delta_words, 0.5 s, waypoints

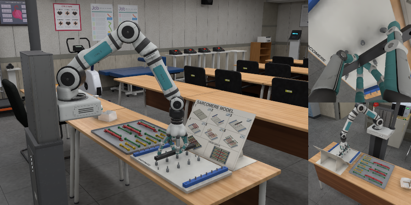R 107 606 1419, 0 100 1, 63 1 -78, 17, tips 0 -18 145, 99 -32 140, 9 14 145, -9 14 145, -89 -29 145. Base. Camera 1404, 0 24 97, 100 1 0

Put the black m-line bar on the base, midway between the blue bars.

R right 9 down 28 near 18 cw 3 close 15t500529478i501500500m490475482r509475483l500500500 B500500500
